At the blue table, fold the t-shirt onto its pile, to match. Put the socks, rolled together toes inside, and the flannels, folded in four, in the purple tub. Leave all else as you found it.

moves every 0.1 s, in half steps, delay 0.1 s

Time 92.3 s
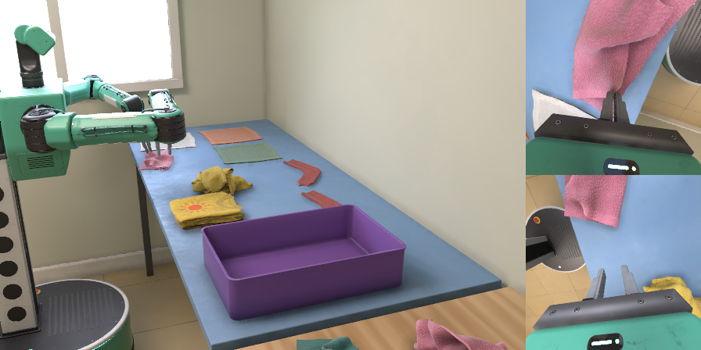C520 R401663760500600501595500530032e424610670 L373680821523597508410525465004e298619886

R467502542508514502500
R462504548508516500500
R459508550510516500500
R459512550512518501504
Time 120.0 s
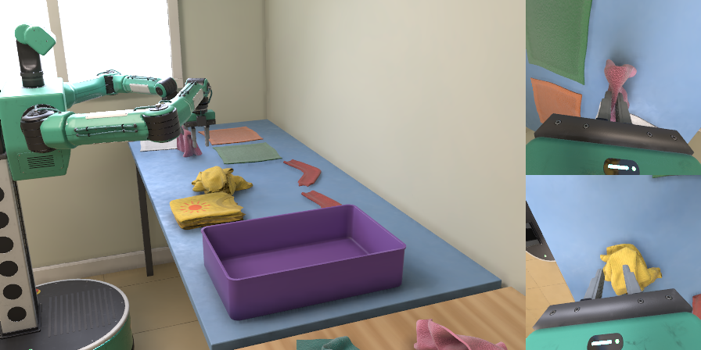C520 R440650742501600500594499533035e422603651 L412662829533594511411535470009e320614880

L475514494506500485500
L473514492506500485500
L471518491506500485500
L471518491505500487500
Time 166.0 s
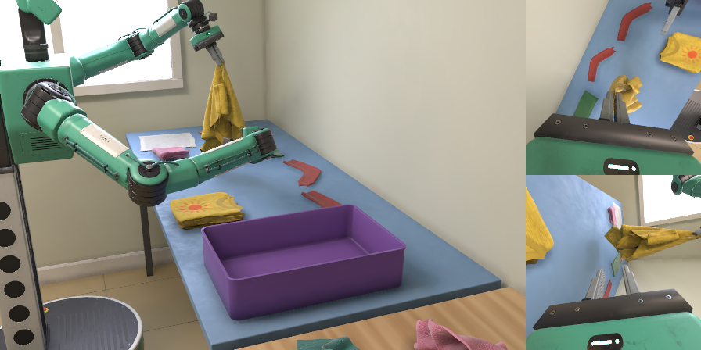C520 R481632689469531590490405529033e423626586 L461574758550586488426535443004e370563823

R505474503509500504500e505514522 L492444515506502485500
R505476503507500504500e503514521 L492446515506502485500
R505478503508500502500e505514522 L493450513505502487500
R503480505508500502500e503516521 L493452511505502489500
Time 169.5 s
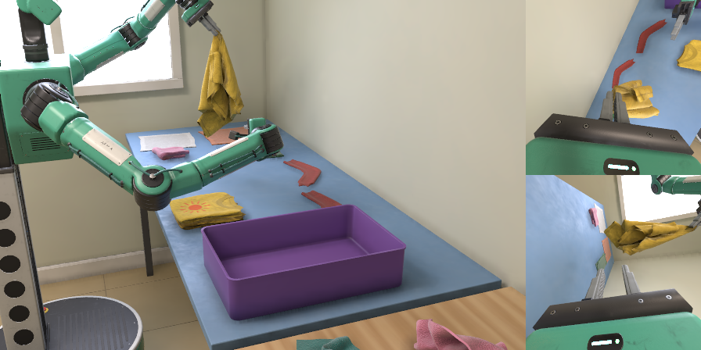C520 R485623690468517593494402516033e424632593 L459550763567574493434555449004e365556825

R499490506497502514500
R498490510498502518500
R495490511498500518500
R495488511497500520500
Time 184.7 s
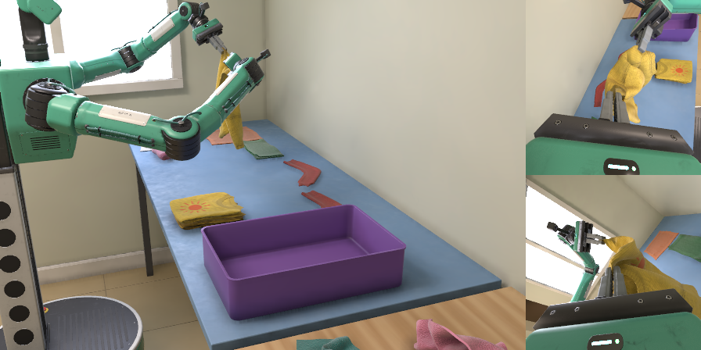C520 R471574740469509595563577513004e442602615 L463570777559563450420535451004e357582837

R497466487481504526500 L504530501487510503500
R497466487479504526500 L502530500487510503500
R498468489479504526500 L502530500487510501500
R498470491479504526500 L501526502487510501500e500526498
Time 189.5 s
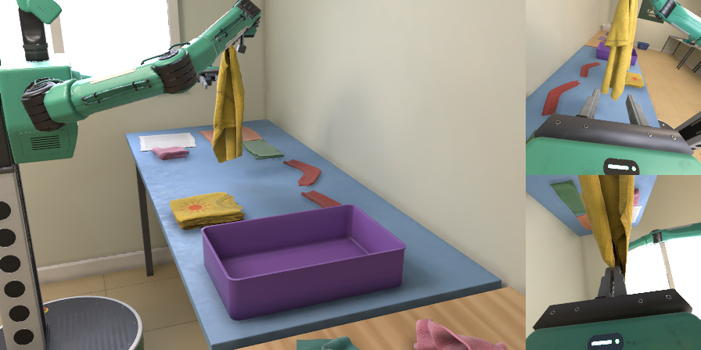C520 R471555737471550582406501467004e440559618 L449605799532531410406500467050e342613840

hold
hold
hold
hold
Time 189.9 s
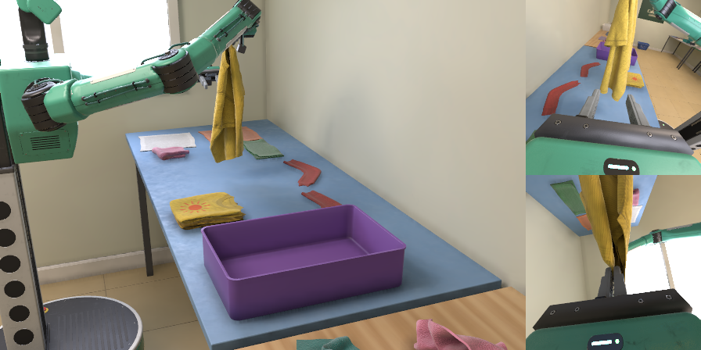C520 R471555737471550582406501467004e440559618 L449605799532531410406500467050e342613840

hold
hold
hold
hold
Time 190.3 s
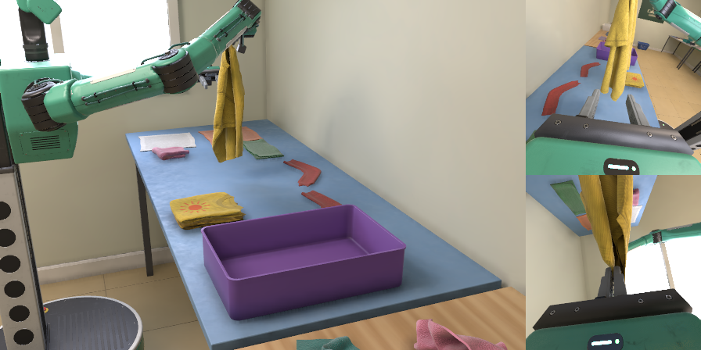C520 R471555737471550582406501467004e440559618 L449605799532531410406500467050e342613840

hold
hold
hold
hold
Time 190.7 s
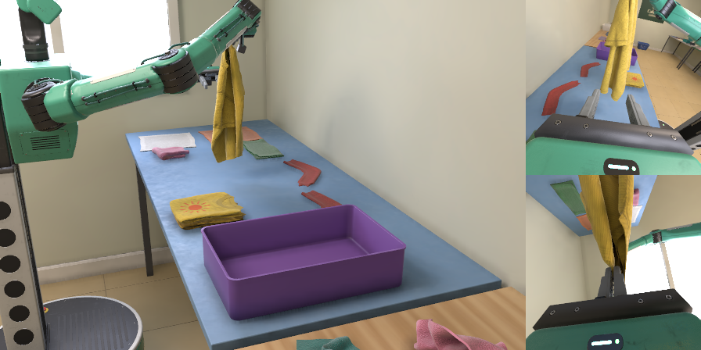C520 R471555737471550582406501467004e440559618 L449605799532531410406500467050e342613840

hold
hold
hold
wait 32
R499498498501492486500 L499498496
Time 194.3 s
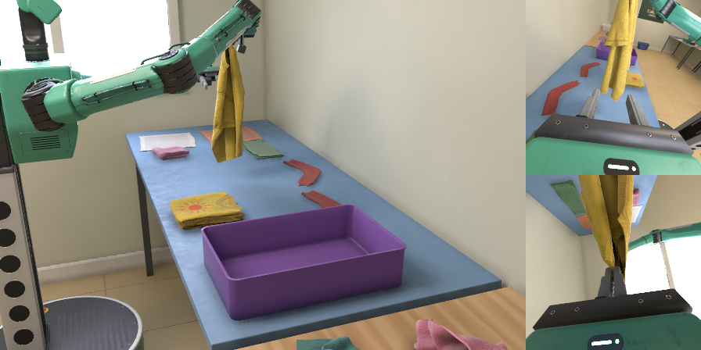C520 R471555737471550582406501467004e440559618 L449605799532531410406500467050e342613840

R499498498500484473500 L499498494498500500500
R496498499499482469500 L499498494
R496500499500482467500 L498498493498500500500
R496500499502480467500 L498498491
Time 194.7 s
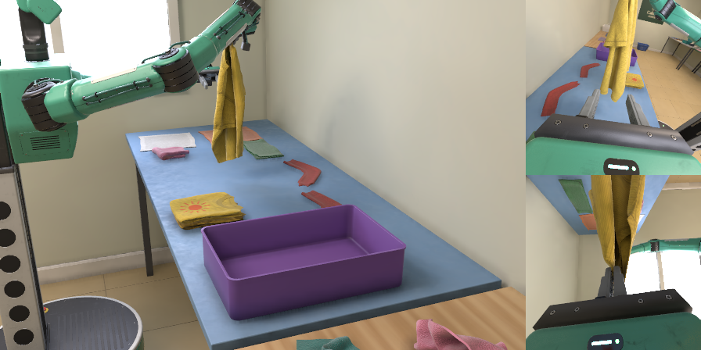C520 R471555737473555579412518457004e440558620 L450605798532530410406500467050e342614840

R496498499502480467500e498490516 L500498492499500498500
R498498500502482467500 L500498492
R499498498502482467500 L498498491498500500500
R499500498500480467500 L498498491498500500500
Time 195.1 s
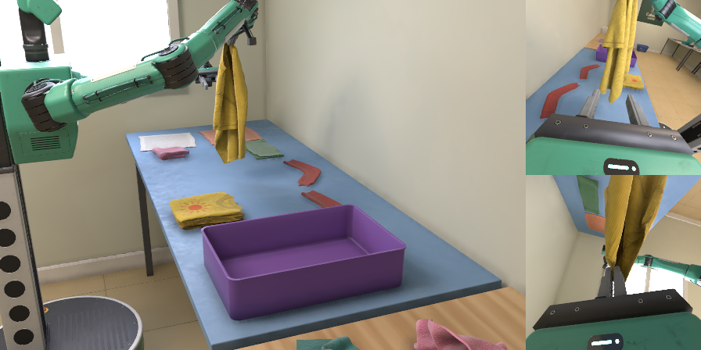C520 R471555737476561575426539445004e439556622 L450605797532528410406500467050e342615840

R498500500500480467500 L500498492498502500500
R498500500502480467500 L500498492498502500500
R496500499502482467500 L498498491498500500500
R496500499500482467500 L498498491
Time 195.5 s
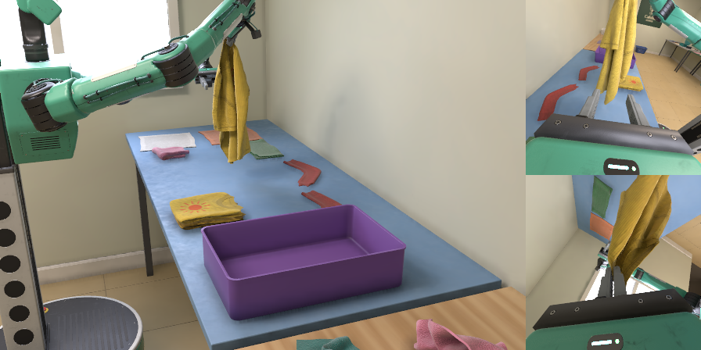C520 R471556738481566572447555435004e439556624 L450605796531527409405500467050e342616839

R496498499500480467500 L498496493499500498500
R496498499502480467500e499494504 L498498493497500497500
R499500498502480467500 L500498492
R499500498499478469500 L500498492498500500500
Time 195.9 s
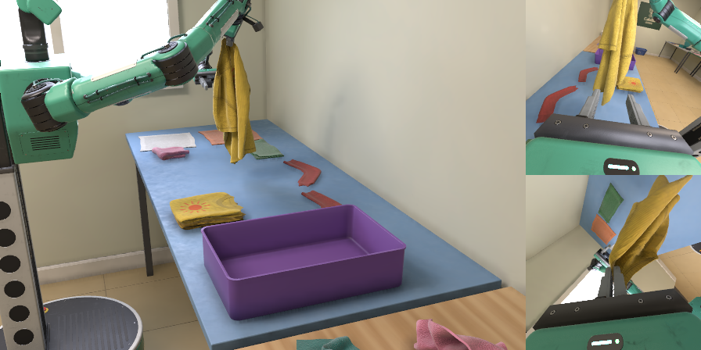C520 R471556738487570570472565430004e439554624 L450605795532524408406500467050e342616839

R498500500496476472500 L498498491498500500500
R498500500494476474500 L498498491498500500500
R496500501494474472500 L499498494498500500500
R494502501496474472500 L499498494498500500500
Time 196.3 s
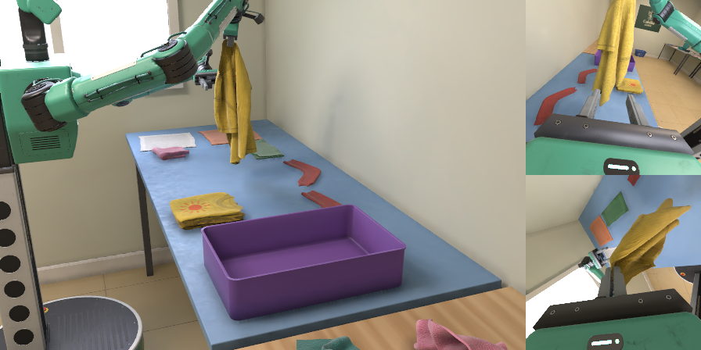C520 R471557738490575566499566425004e439553627 L450605793532523408405500467050e342617839

R496502499496474474500 L498496491498500500500e504498499
R499502498494474474500 L498496489498500500500
R498500500494474472500e497490514 L498498491499500498500
R496500501496476472500 L498498491498500500500
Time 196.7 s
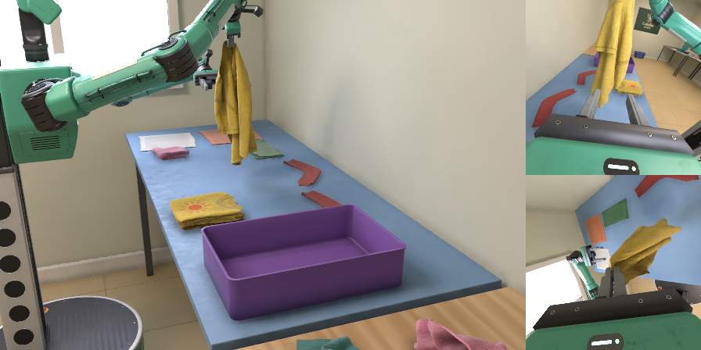C520 R471557739493579561528560425004e439552629 L450605792532521408405500467050e342617839

R496500501496476472500 L498496491498500500500
R496502499494474472500 L498498491498500500500
R496502499494474472500 L500498492498500500500
R496500499496474474500 L500498492498500500500
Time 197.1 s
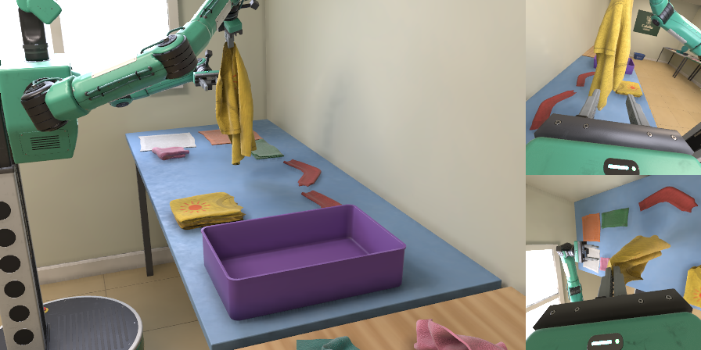C520 R470558740499582557553549431004e438551630 L450605791532520407405500467050e342618838

R498500500496474474500 L498498491499500498500
R498500500496474474500 L498498491497500497500
R496500499496474474500 L498498491
R496500499495474476500 L498498491498500500500
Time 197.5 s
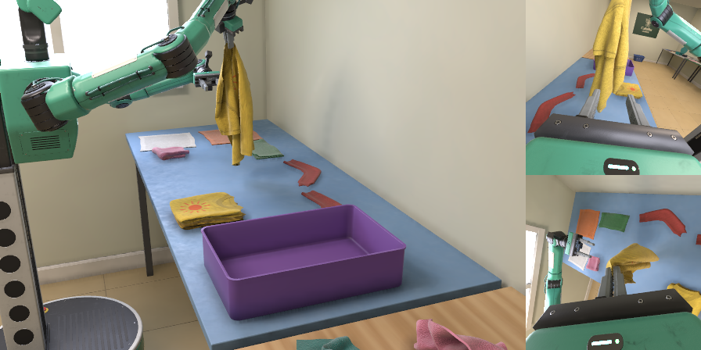C520 R470559740504584555574534442003e438551631 L450605790532517407405500467050e342619838

R496500499495474478500e498496510 L498496491
R498500500494472480500 L500498492498500500500
R498498500494472480500 L500498492
R498500500494472480500 L500498492498500500500
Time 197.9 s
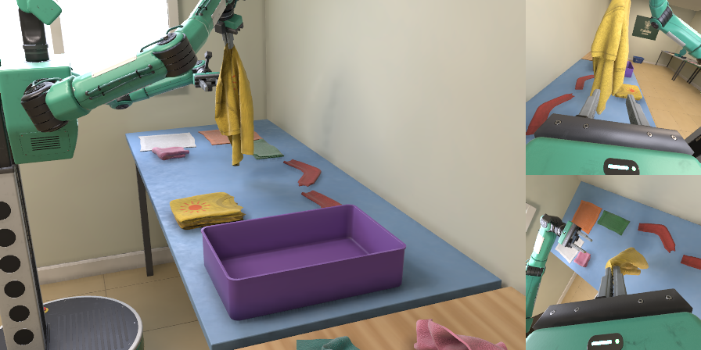C520 R470559741507585552589519458003e438550633 L451605788532516407405500467050e342620838

R496500499496472481500 L498498491498500500500
R496500499496472481500 L498498491498500500500
R496500499494472480500 L498498491498500500500
R498498500494472480500 L498498489499500498500
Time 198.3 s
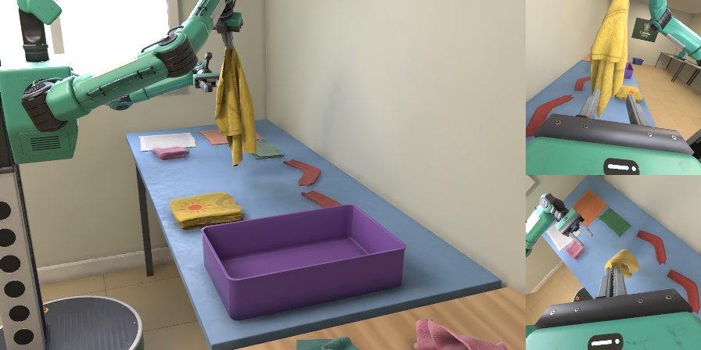C520 R470560741508586551597504478003e438551634 L451605787532514406405500467050e342621837

R498498500494472480500e499498506 L498498491499500498500
R496500499496472481500 L500496492498500500500
R496498499496472481500 L500496492498500500500
R496500499494472480500 L498498491498500500500
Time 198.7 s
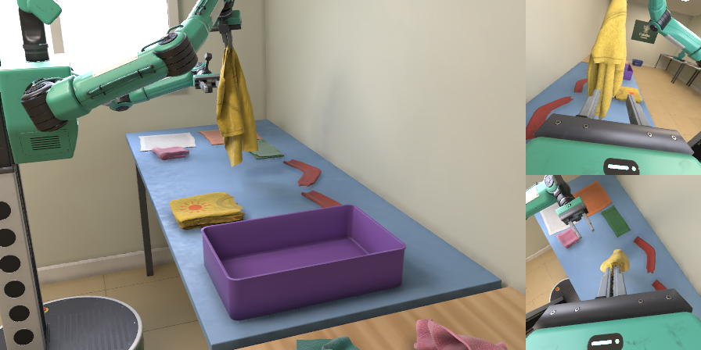C520 R469560742510586549599489499003e438550635 L451605786532513406405500467050e342622837

R496500499494472480500 L498498491498500500500
R496498501494472480500 L498498491498500500500
R498498500496474481500 L500496492498500500500
R499498498499484487500
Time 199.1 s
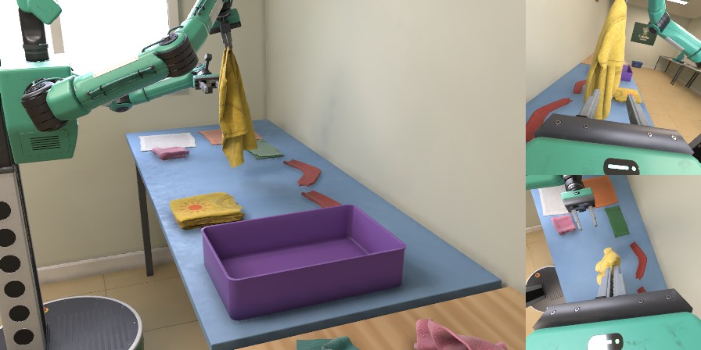C520 R469560743513587548594474521003e438551636 L451605784532511406405500467050e342623836

L499498498
hold
L497498497
hold
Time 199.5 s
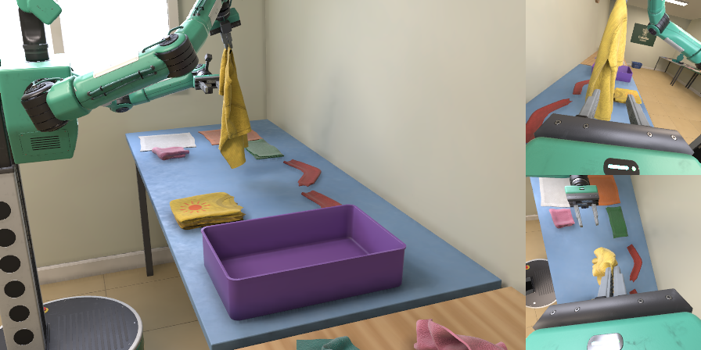C520 R469560743514586548592471525003e438551635 L451605784532511406405500467050e342623836

hold
hold
hold
hold
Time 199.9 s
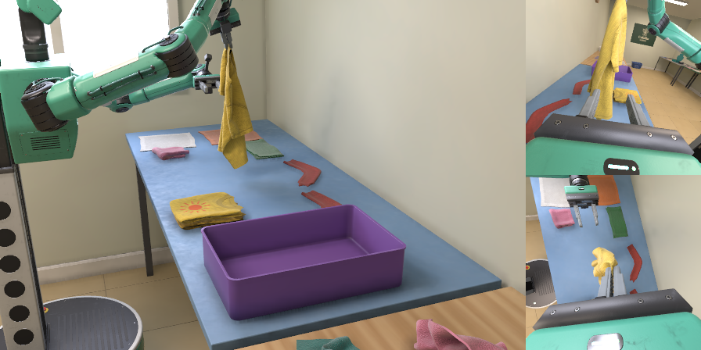C520 R469560743514586548593471525003e438551635 L451605784532511406405500467050e342623836

hold
hold
hold
hold
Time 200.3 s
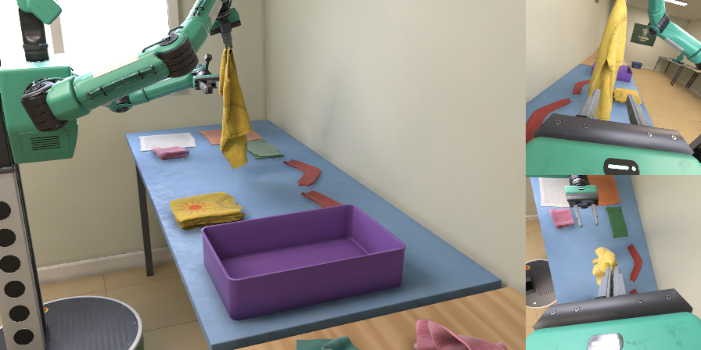C520 R469560743514586548593471525003e438551635 L451605784532511406405500467050e342623836

hold
hold
hold
hold
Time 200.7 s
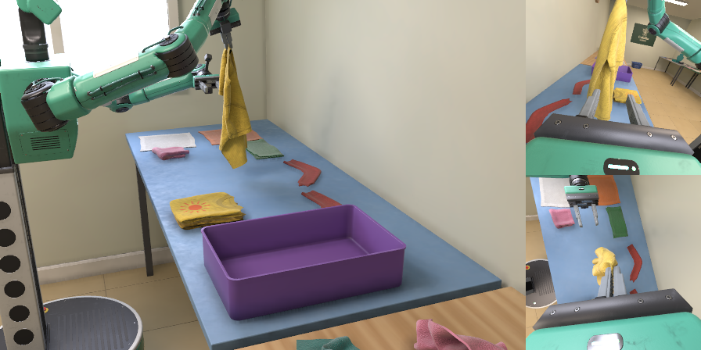C520 R469560743514586548593471525003e438551635 L451605784532511406405500467050e342623836

hold
hold
hold
hold
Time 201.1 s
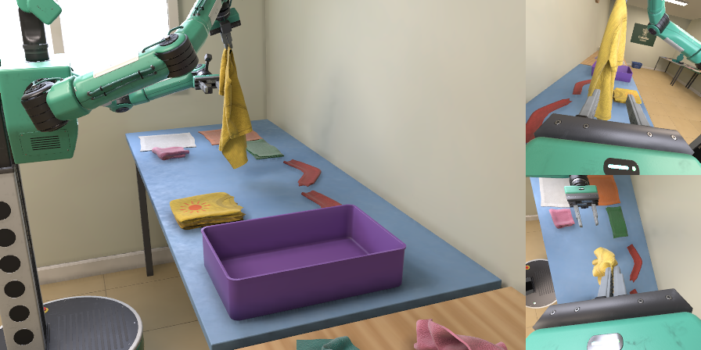C520 R469560743514586548593471525003e438551635 L451605784532511406405500467050e342623836

hold
hold
hold
hold
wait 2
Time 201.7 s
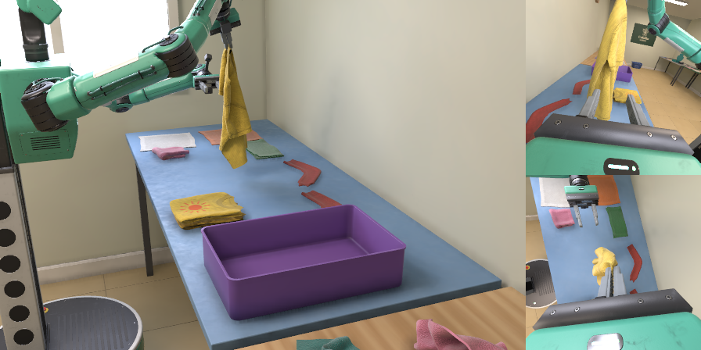C520 R469560743514586548593471525003e438551635 L451605784532511406405500467050e342623836

hold
hold
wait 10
R497498497501514504500e497492503 L496498493500496498500
R497498497502530511500 L494498490500494498500
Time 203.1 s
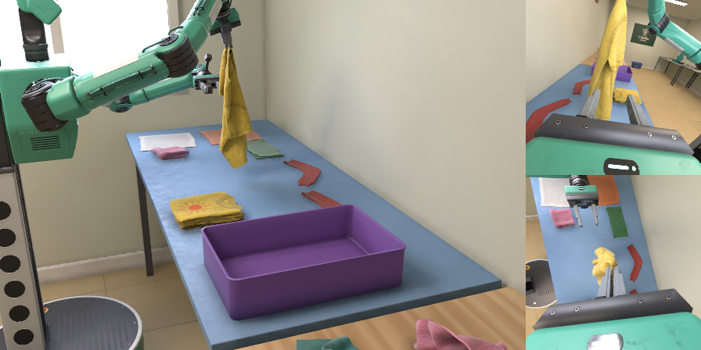C520 R469560743515587548594473521003e438550635 L451605784534511406406500466050e342623837

R497496497502534511500 L492496490500492500500
R497498497500534510500 L493498488500492500500
R499498496502536511500 L493498488500492500500
R499498496502536511500 L492498490500492500500
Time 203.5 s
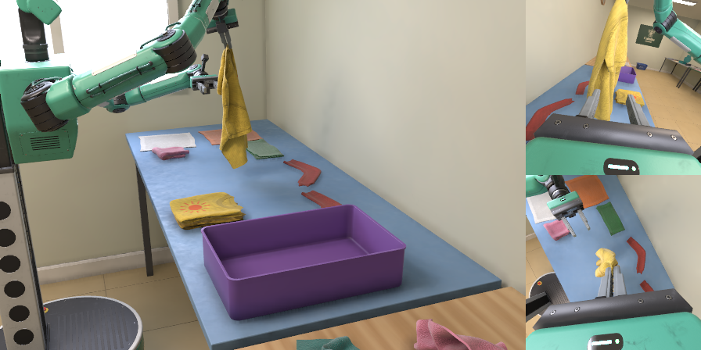C520 R469560743520588544598481495003e437548636 L449605782539511409408500461050e338624838

R499498496501536513500e493484511 L492498490500492500500e486498505
R499496498501536513500 L493498488500492500500e488498505
R497496497502536511500 L493498488500492500500e489500504
R497498497502536511500 L493498488500494500500e489502504
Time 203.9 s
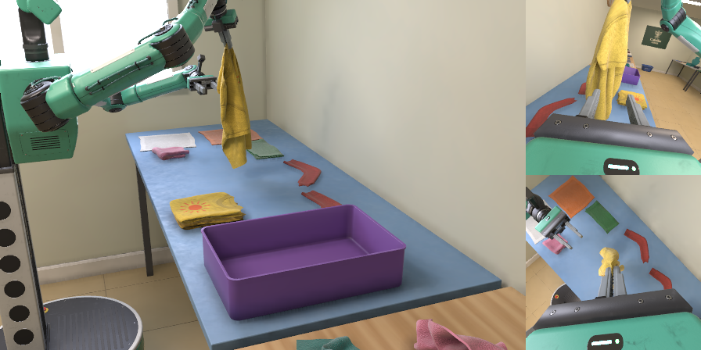C520 R469560743523589539594490468003e435544638 L448605780545511411411500455050e334624839

R499498496502536511500 L492496490500494498500e491500504
R499500496502536511500 L492498490500492498500
R499498496504536509500 L494498490500492500500
R497496497504536509500 L493498488500492500500
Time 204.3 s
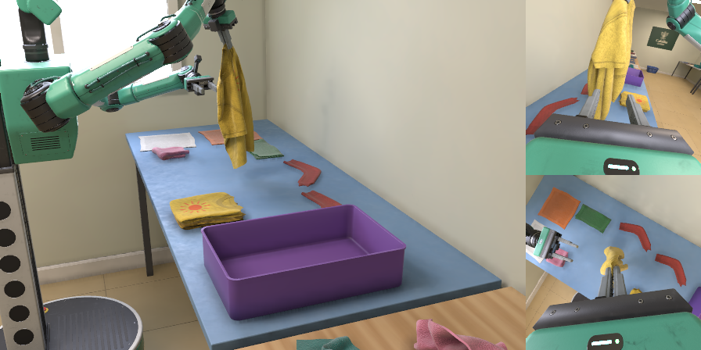C520 R469560743525591534582498443003e434542640 L447605779549510414413500450050e330624841

R497496497504536507500 L493498488500492500500
R499498498504538507500 L493498488500492500500
R499498496506538508500 L492498490500492500500
R499498496506536508500e494490509 L494498490500492500500
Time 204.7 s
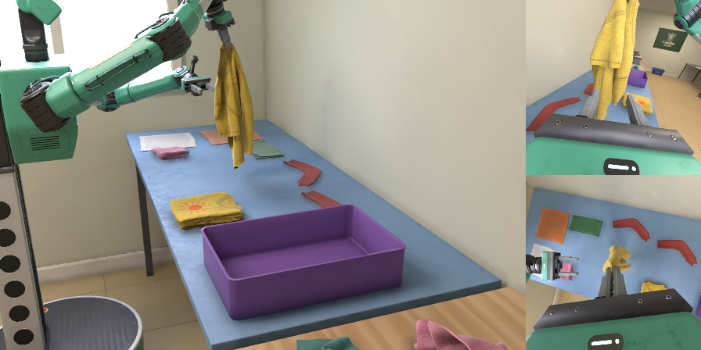C520 R469560743529591529563505423003e433540642 L446605777555510417416500445050e327623842

R499498496506536508500 L495498488500494500500
R497496495504536507500 L493498488500494500500
R497498497504536507500 L492498490500492500500
R499498498506536508500 L494498490500492500500
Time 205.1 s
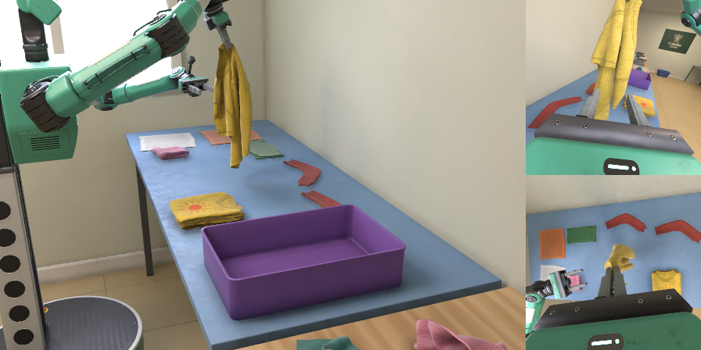C520 R469560743531592525540511409003e432538643 L445605775559510420420500441050e324622843

R499498496506536508500 L493498488500492500500
R499498496506536508500e494490515 L493496488500492500500
R497498497506536508500 L494496490500492500500
R497496497509536506500 L492498490500494500500
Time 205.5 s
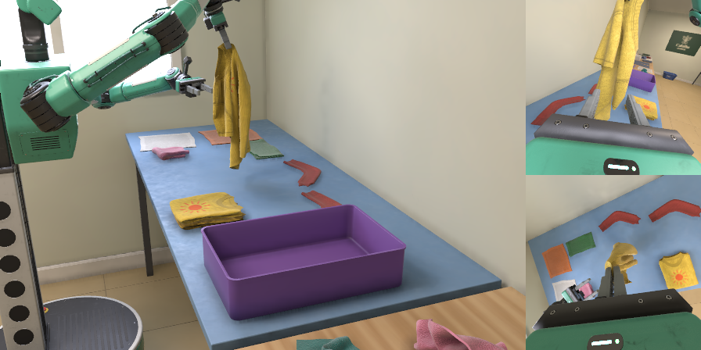C520 R469560743531593520513517402003e430536645 L443605773564510424423500436050e322621844

R499498496511536505500 L492500490500494500500
R499498496511534505500 L495498488500492500500
R499498496509534504500 L495496488502492499500
R499498498509536506500 L493496488502492499500
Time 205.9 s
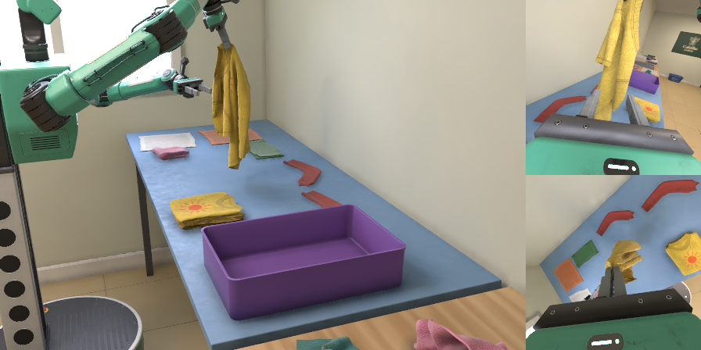C520 R469560743533593519486525404003e430535646 L442605771568510427427500432050e320619845

R497498497511536507500e496494509 L494498490500492500500
R497498495511536505500 L494500490500492502500
R499498496509534504500 L494498490500492500500
R499498496509534504500 L493498488500494500500
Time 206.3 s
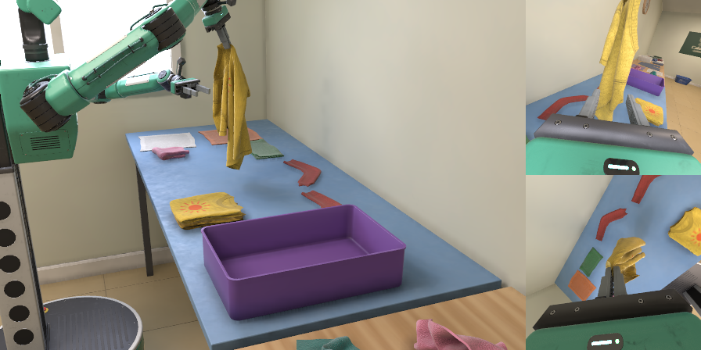C520 R469560743534593517460530414003e429534647 L441605770572510432431500427050e318615846

R499498498511536505500 L494500490500494500500
R497498497509534504500 L494498490500492500500
R497496495505520503500
L497496495
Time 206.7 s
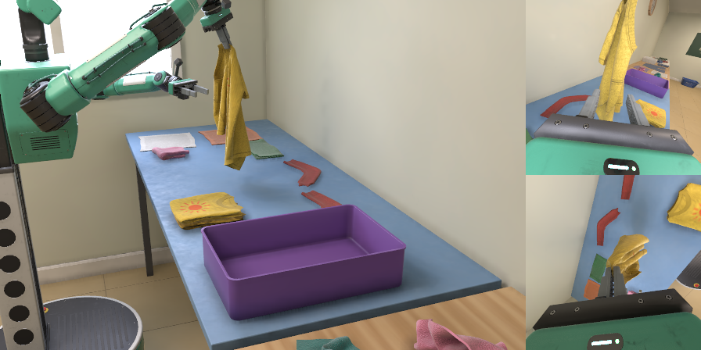C520 R469560743534593515441534427003e429533648 L440605769575510435435500424050e317612847

hold
hold
hold
hold
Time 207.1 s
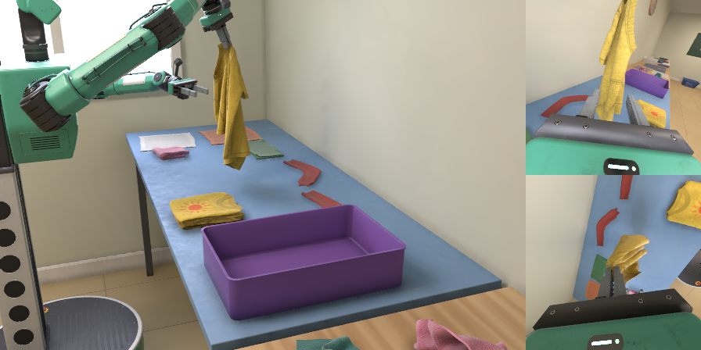C520 R469560743534593515441534427003e429533647 L440605769575510435435500424050e317612848

hold
hold
hold
hold
